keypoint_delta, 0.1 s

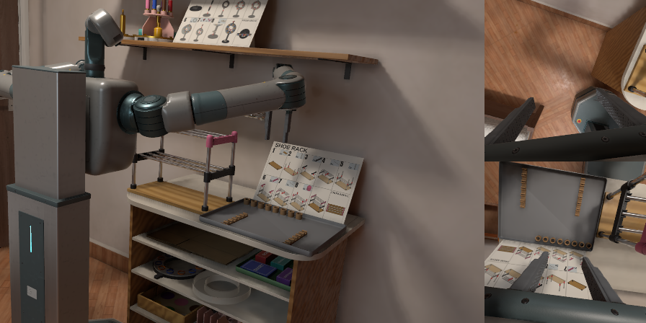R 161 286 1745, 0 100 0, -84 0 54, 70. L -703 342 1999, 0 100 0, 99 0 -13, 128. Base. Camera 602, 2 22 98, 100 -8 0

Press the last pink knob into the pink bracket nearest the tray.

done
